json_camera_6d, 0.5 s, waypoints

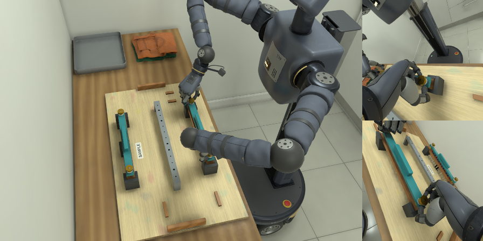R 43 -81 1472, -1 66 75, -67 55 -50, 17, tips 17 24 107, 17 69 108, 6 44 74, -10 40 66, -22 40 59. L 108 135 1279, -1 67 74, -62 58 -53, 18, tips 17 -24 107, 17 -70 108, 6 -44 74, -10 -40 66, -21 -39 59. Base. Camera 1143, 1 -67 -75
{"right": {"position": [0.043, -0.081, 1.472], "rotation": [0.746, 0.506, -0.433, -0.666, 0.552, -0.502], "gripper": 0.017, "thumb": [0.017, 0.024, 0.107], "index": [0.017, 0.069, 0.108], "middle": [0.006, 0.044, 0.074], "ring": [-0.010, 0.040, 0.066], "little": [-0.022, 0.040, 0.059]}, "left": {"position": [0.108, 0.135, 1.279], "rotation": [0.781, 0.471, -0.411, -0.625, 0.576, -0.528], "gripper": 0.018, "thumb": [0.017, -0.024, 0.107], "index": [0.017, -0.070, 0.108], "middle": [0.006, -0.044, 0.074], "ring": [-0.010, -0.040, 0.066], "little": [-0.021, -0.039, 0.059]}, "base": [0.000, 0.000, 0.000]}

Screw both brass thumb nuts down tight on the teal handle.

{"right": {"position": [0.041, -0.081, 1.469], "rotation": [0.993, 0.096, -0.075, -0.122, 0.740, -0.662], "gripper": 0.017, "thumb": [0.017, 0.024, 0.107], "index": [0.017, 0.069, 0.108], "middle": [0.007, 0.044, 0.074], "ring": [-0.010, 0.041, 0.065], "little": [-0.021, 0.039, 0.060]}, "left": {"position": [0.108, 0.136, 1.277], "rotation": [0.997, 0.066, -0.037, -0.074, 0.743, -0.665], "gripper": 0.018, "thumb": [0.016, -0.024, 0.107], "index": [0.018, -0.069, 0.108], "middle": [0.006, -0.044, 0.074], "ring": [-0.010, -0.040, 0.066], "little": [-0.021, -0.039, 0.059]}, "base": [0.000, 0.000, 0.000]}
